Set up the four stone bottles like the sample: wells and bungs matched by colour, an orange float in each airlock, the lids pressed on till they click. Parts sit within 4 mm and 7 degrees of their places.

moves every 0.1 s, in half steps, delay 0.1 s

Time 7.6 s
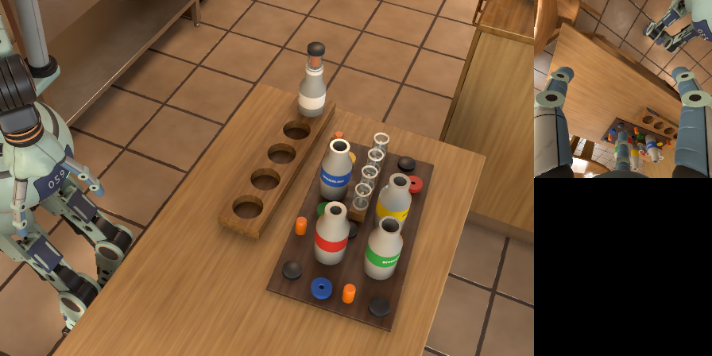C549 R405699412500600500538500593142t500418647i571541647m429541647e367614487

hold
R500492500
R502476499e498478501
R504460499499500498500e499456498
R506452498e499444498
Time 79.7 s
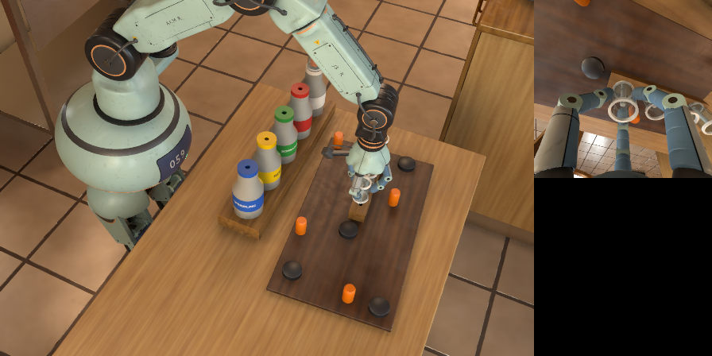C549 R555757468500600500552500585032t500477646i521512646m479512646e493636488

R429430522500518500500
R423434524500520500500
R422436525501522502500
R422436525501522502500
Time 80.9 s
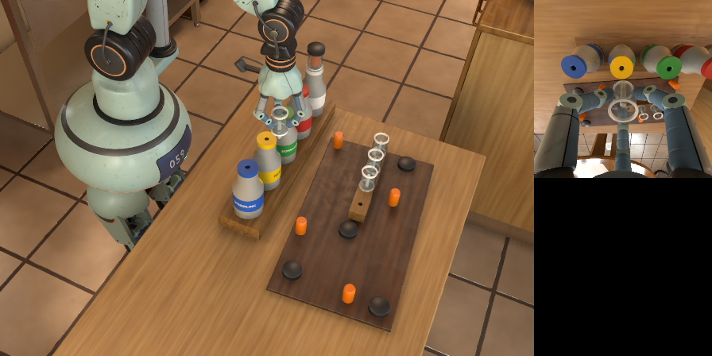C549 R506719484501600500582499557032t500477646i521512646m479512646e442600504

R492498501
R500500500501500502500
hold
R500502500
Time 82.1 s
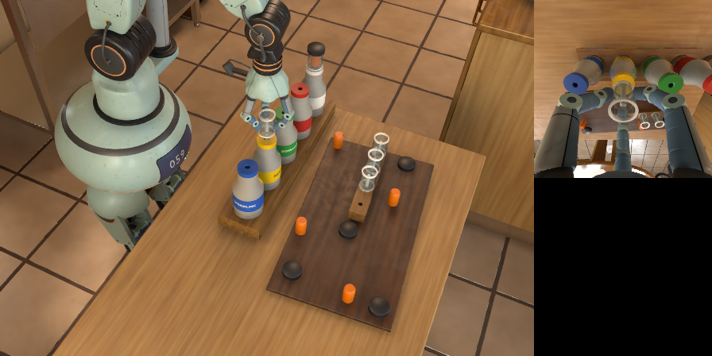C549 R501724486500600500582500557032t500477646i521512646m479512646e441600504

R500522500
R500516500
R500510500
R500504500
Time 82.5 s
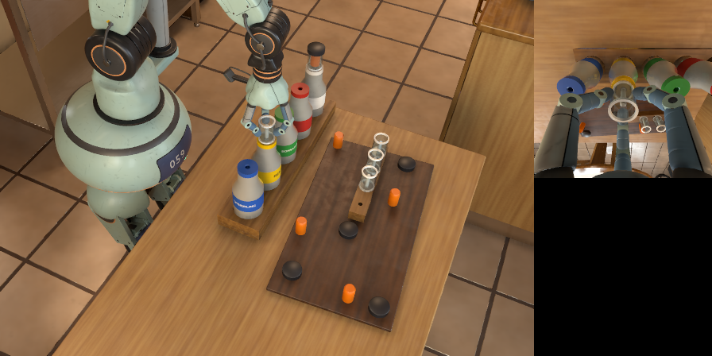C549 R501729486500600500582500557031t500477646i521512646m479512646e445601503

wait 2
R500502500t500505498i494496498m506496498
R500500500t500501500i499500500m501500500
Rt500498500i502501500m498501500
R500496500t500496500i503502500m496502500
R500480500t500492500i506504500m494503500
R502460499t500492500i506504500m494504500
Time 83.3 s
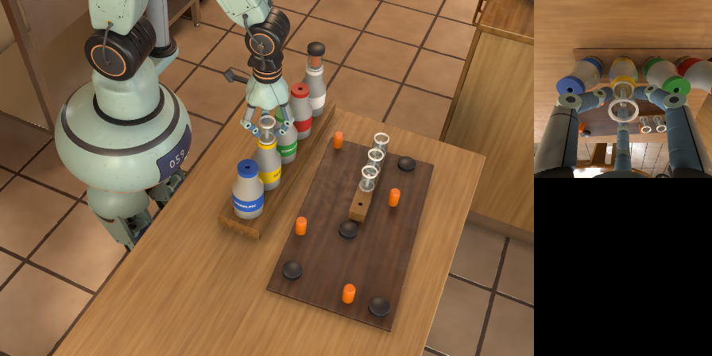C549 R501728486500600500582500557036t500474646i523513646m477513646e445601503

R511442500500496500500t500495500i504502500m496503500
R525438498500494500500
R553462497500490500500
R578494495500484500500
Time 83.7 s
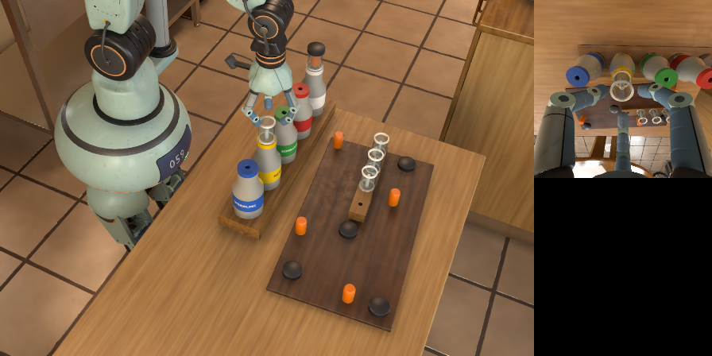C549 R503717485500600500581500558049t500467646i528516646m472517646e438600505

R591522493500482500500
R593538493500482500500
R591548493500482500500i500500501
R587552495499482498500
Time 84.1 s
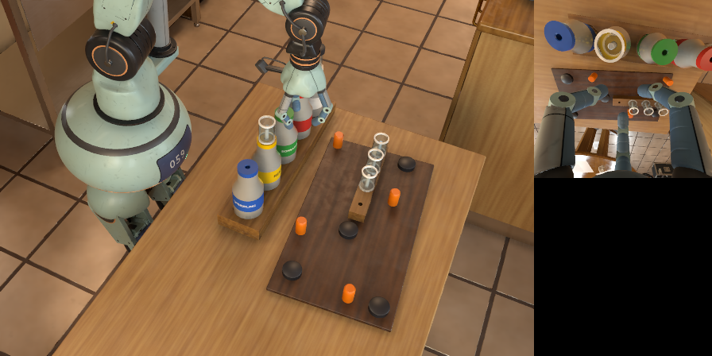C549 R521720484499600500573501568049t500467646i528516646m472517646e455604502

R587554495501482497500
R587556495501480497500
R586558493499480498500
R585558494499482498500
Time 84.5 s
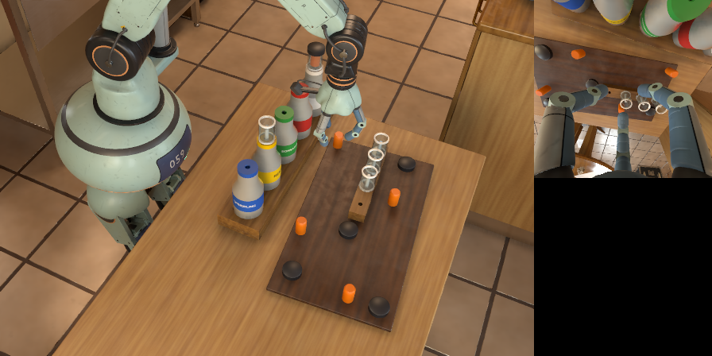C549 R540731483499600500563500578049t500467646i528516647m472517646e474615498

R581560496499484498500
R574562494499486498500
R557556495499490498500
R536544498
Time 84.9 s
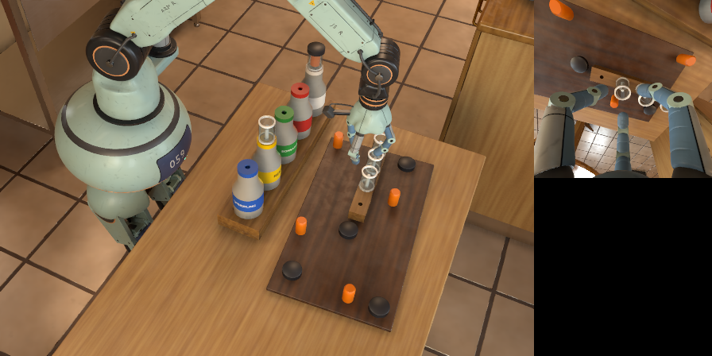C549 R558745482499600500553501585049t500467646i528516647m472517646e490629496

R517524499
hold
hold
hold
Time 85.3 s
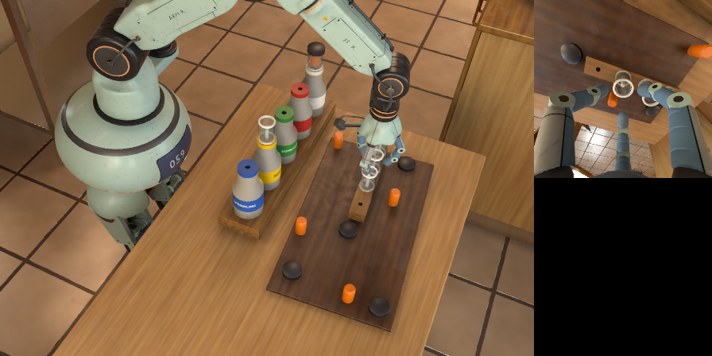C549 R563751481499600500551501586049t500467646i528516647m472517646e495635495

R498520501
R498540501
R498550501
R500550500
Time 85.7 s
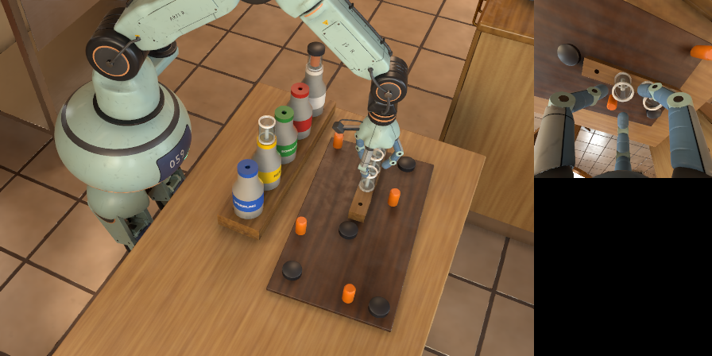C549 R562755481500600500551500586049t500467646i528516647m472517646e496637495

R500544500
R499536498
R500520500
hold
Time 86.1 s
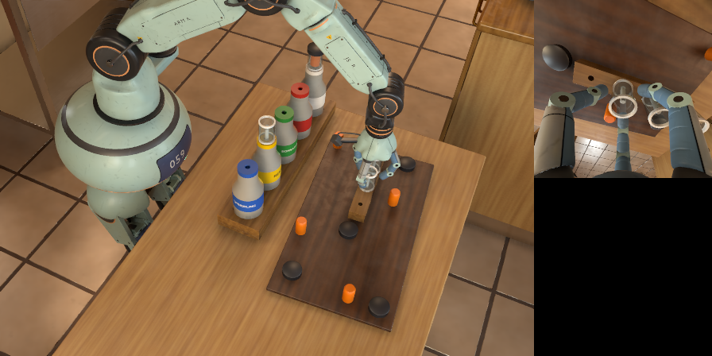C549 R562764481500600500551500586049t500467646i528516647m472517646e500642494

hold
hold
Rt500511501i489494500m509494501
hold
Rt500511500i490494499m510494500
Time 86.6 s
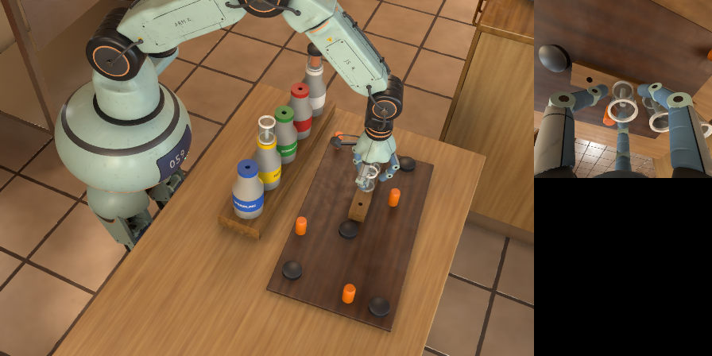C549 R562765481500600500551500586046t500469646i527515647m473516646e500643494

Rt500503499i497498499
Rt500505498i494496497m506497497
R500496500t500509496i488493494m511494494
R500478500t500513495i484491492m515491492
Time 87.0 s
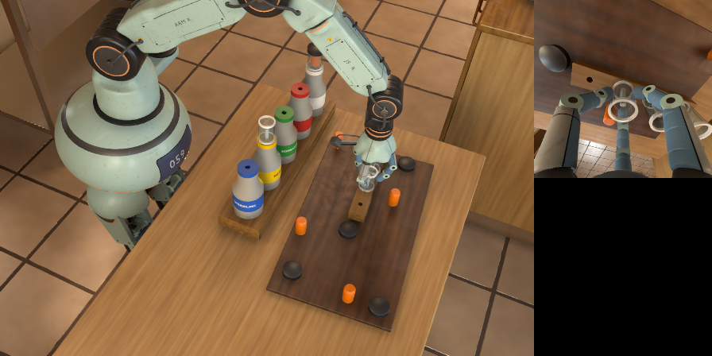C549 R562765481500600500551500586033t500476647i521512647m478513648e500643494

R498458501
R487434506502504499500
R475416513502510499500
R456416524500516500500
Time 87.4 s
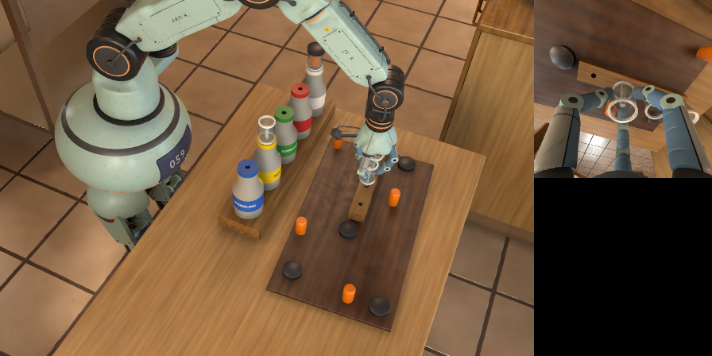C549 R561756482500600500552500585031t500477647i521511647m479512647e496637495

R439426531500520500500
R430432535501520502500
R428436535501520502500
R425440539501522502500
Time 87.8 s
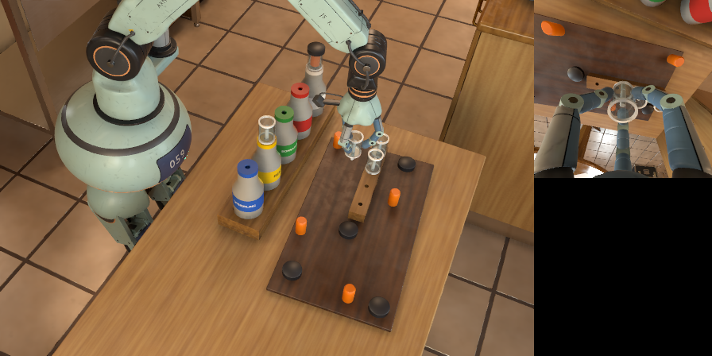C549 R549739488501600500563499577031t500477647i521511647m479512647e482621499

R422444540501522502500
R422448540501520502500
R420448541501520502500
R418454542501520502500
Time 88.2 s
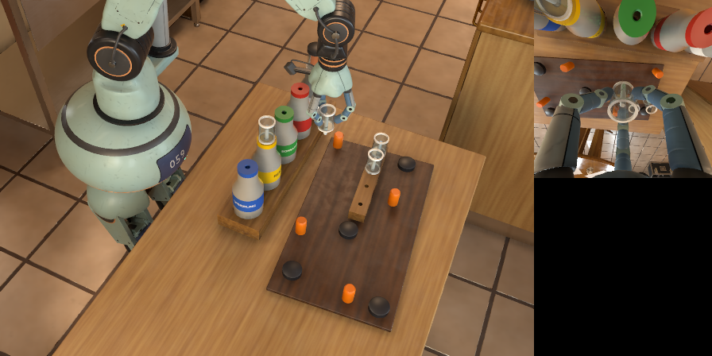C549 R533727497501600500575499567031t500477647i521511647m479512647e465609504

R418462542501518502500
R432476534501512502500
R452486525
R475494513501502502500
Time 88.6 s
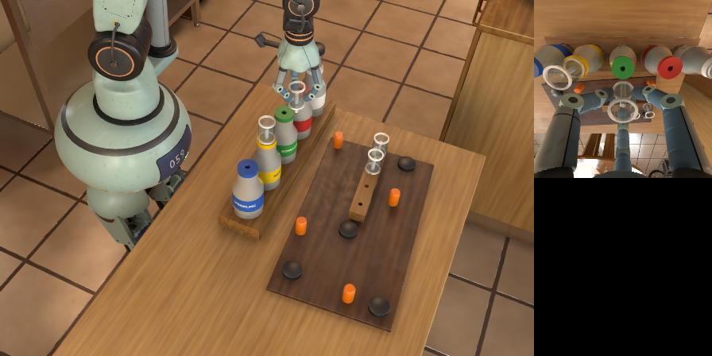C549 R516719505501600500582499557031t500477647i521511647m479512647e447601508

R492500506
hold
hold
R494510501499500503500t500512495i484493493m513491494
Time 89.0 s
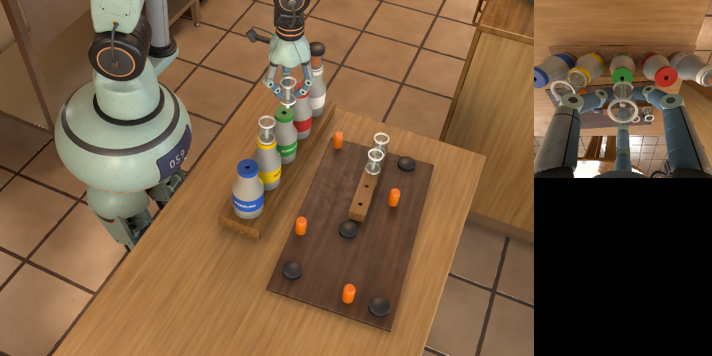C549 R513718507500600500583500556031t500477647i521511647m479512647e444601508

R490520502
R493520503499500503500
R498516501
R500514500
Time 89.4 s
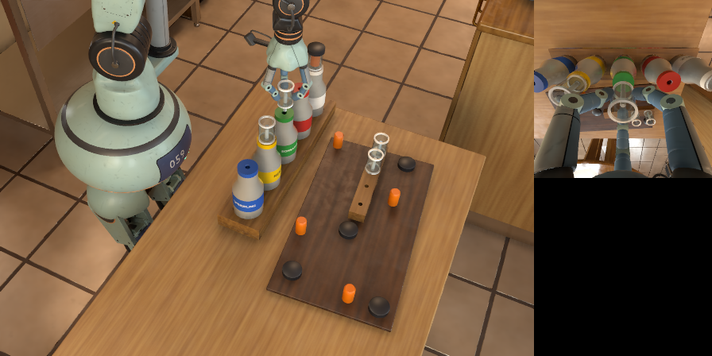C549 R511721507499600499583501556031t500477647i520512647m478512647e446601508

R500516500i486491493m514491493
R500522500
R500526500
R500522500
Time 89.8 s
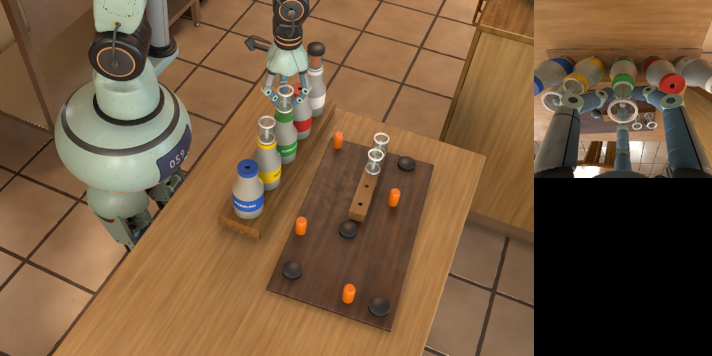C549 R511725507498600499583502556031t500477647i520512647m478512647e449602508

R500518500
R500510500
hold
R500504500
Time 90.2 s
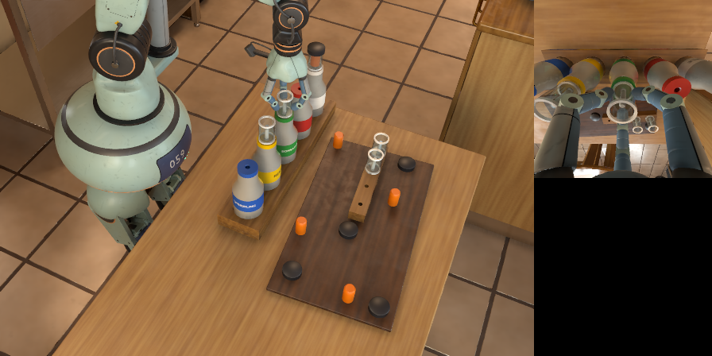C549 R511729507499600499583502556031t500477647i520511646m478512646e452603508

hold
Rt500509497i489494496m511494496
R500502500t500503499i496498499m504498499
R500500500t500499500i501500500m499500500
R500498500t500497500i503501500m497501500
R500494500t500495500i504502500m496502500
R500476500t500491500i508505500m493505500
R502454499t500493500m495504500
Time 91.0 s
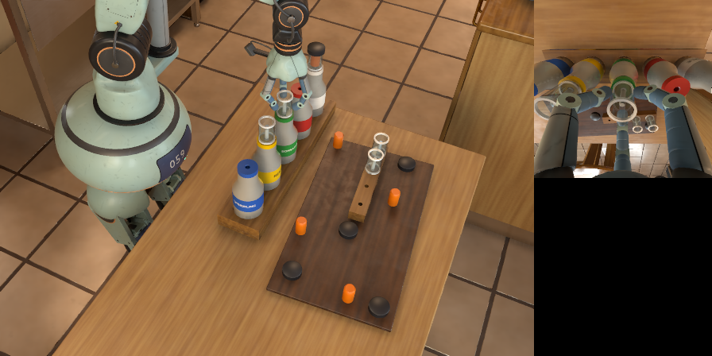C549 R511727507498600499583502556039t500472647i523513647m475513647e451603508

R514440498500496500500i504503500m497502500
R533442495500492500500
R562472486500488500500
R587508480500486500500t500501500
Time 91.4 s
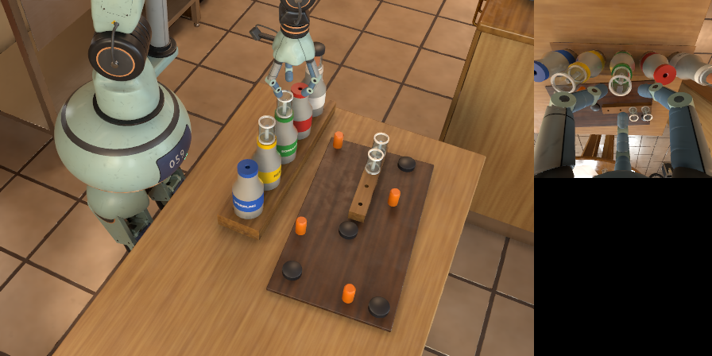C549 R516716507499600499580501559050t500466647i528517647m471516647e446601508

R598538479500484500500
R598550479499482498500
R592558480501484497500
R588562482501484497500
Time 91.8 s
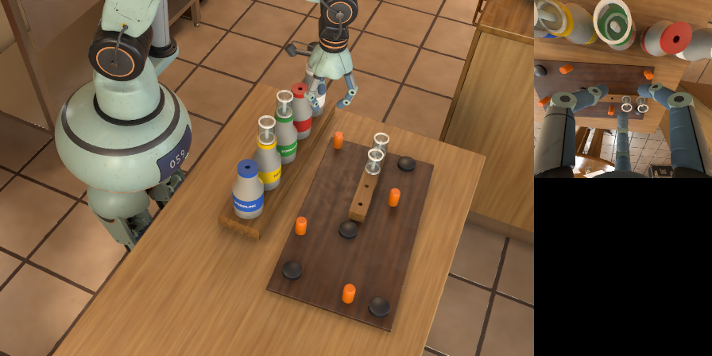C549 R537724502499600499572501569050t500467647i528517647m471516647e465608506

R590564481499482498500
R590566481499482498500
R586570482501484497500
R578570484500486496500
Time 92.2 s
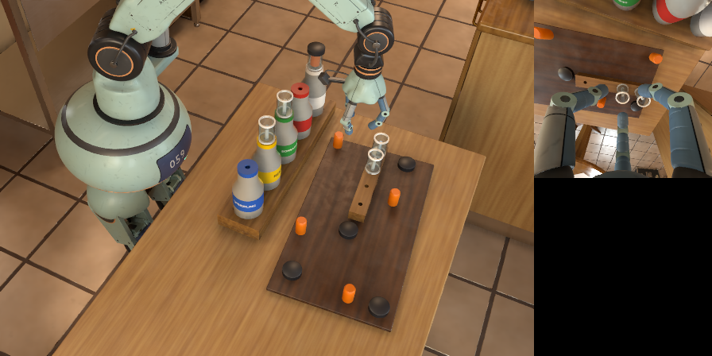C549 R556738498498600500563501578050t500467647i528517647m471516647e484622504

R560562487
R541550493499496498500
R519528498
R506512499
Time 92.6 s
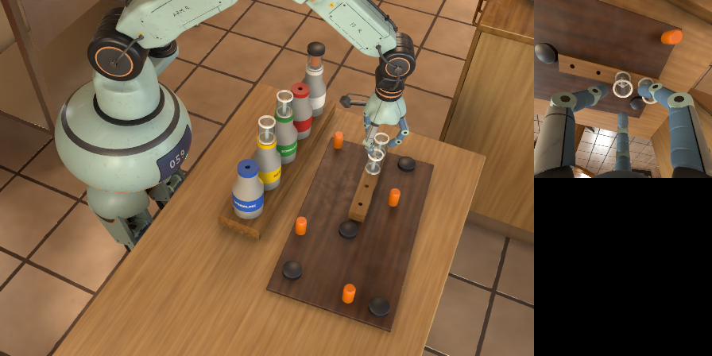C549 R567750495499600500559501581050t500467647i528517647m471516647e497636502

hold
hold
R500518500
R500540500
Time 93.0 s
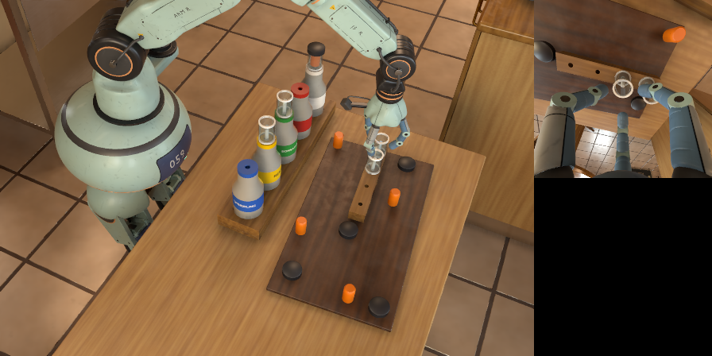C549 R568751495500600500559500581050t500467647i528517647m471516647e497637502

R500550500
R500550500
R500544500
R500534500
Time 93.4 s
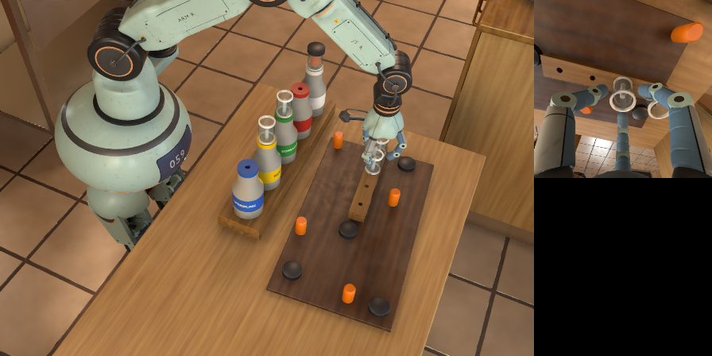C549 R568761495499600500559500581050t500467647i528517647m471516647e501642502

R500520500
hold
hold
hold
Rt500513500i490494500m511494500
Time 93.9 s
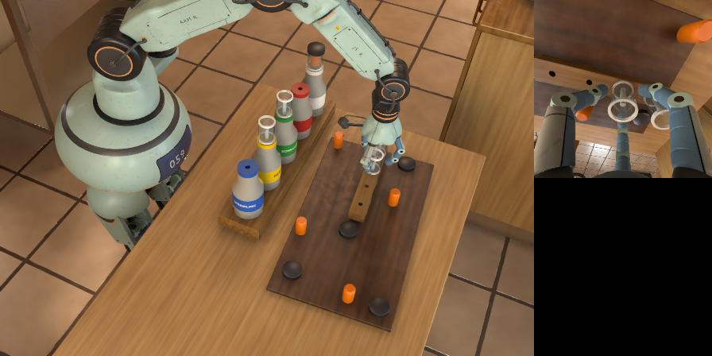C549 R568765495500600500559500581050t500467647i528517647m471516647e503645502

hold
Ri489494500m511494500
Rt500503498i496498498m504498498
R500500500t500507496i492495495m509495495
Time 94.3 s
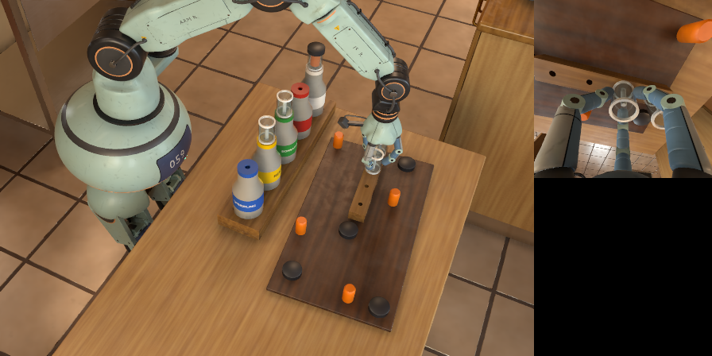C549 R568765495500600500559500581033t500477648i522513648m478513648e503645502

R500496500t500511494i487492492m514492492
R500480500
R498458501
R488434507502504499500i488493495
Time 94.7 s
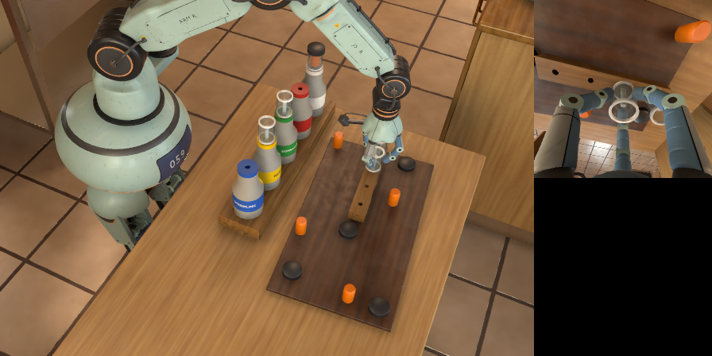C549 R568762495500600500559500581031t500477646i521512646m479512646e502644502

R477416517502508499500
R461416530500512500500
R448424540500514500500
R439432546501516502500
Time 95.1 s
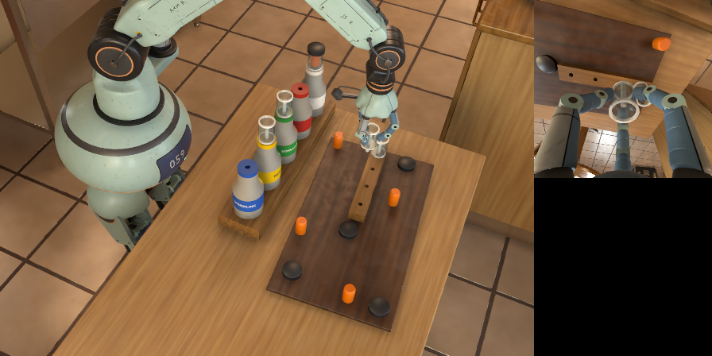C549 R561745500501600500564499577031t500478646i521512646m479512646e493631504

R434436548501518502500
R432440549501518502500
R431442552501516502500
R428446555501516502500
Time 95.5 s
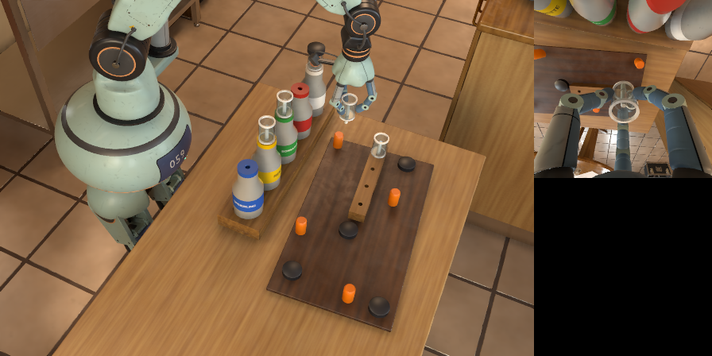C549 R547731511501600500573499568031t500478646i521512646m479512646e479617509

R427450553501516502500
R427456553501516502500
R427460553501514502500
R437474547501510502500
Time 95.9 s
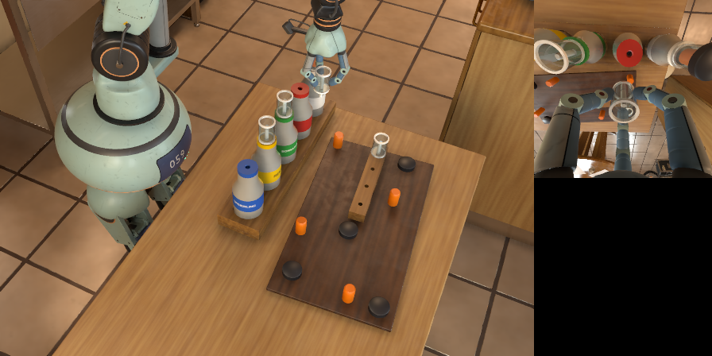C549 R531721522501600500581499559031t500478646i521512646m479512646e463607512

R454486535
R477496518
R493500505
hold
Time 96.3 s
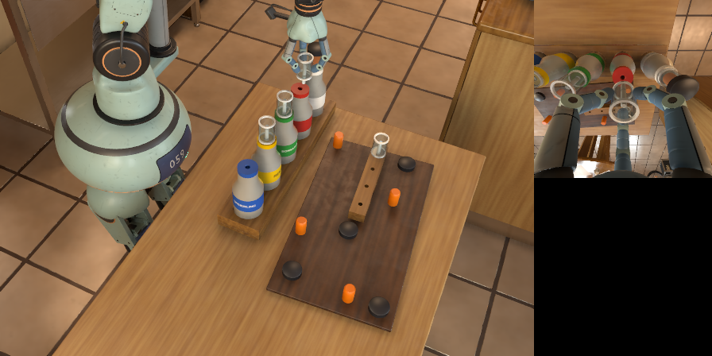C549 R523718529501600500583499556031t500478646i521512646m479512646e454604514

Ri487493494m512491494
R498502501
R493512503
R489522505
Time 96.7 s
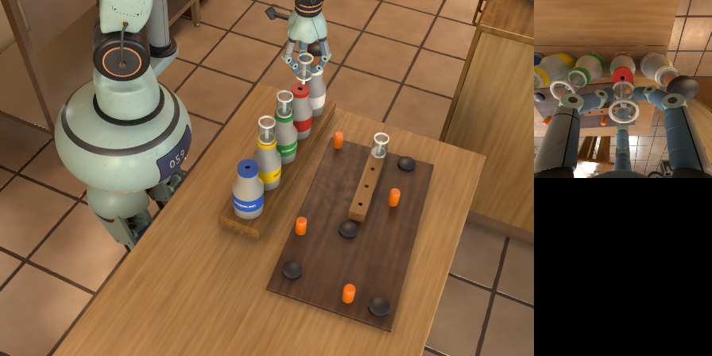C549 R523719529500600500583500556031t500477646i521512646m479512646e454604514

R492520501
R498514501
R500514500
R500518500
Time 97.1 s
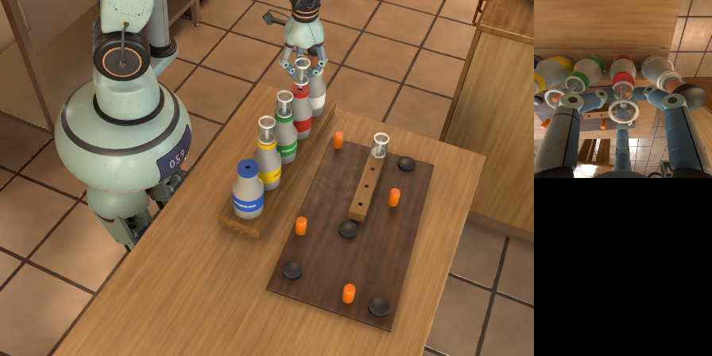C549 R521722529500600500583500556031t500477646i521512646m478511646e455604514

R500522500
R500524500
R500524500
R500520500
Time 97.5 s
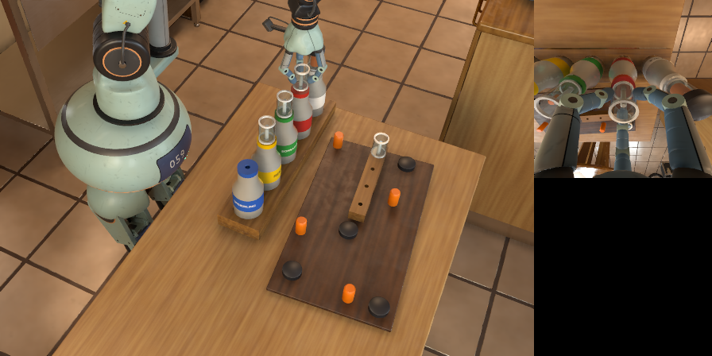C549 R521727529500600500583500556031t500477646i521512646m478511646e458605515

R500510500
Rt500510496i488492495m513493494
hold
hold
R500502500t500505498i494496497m507496497
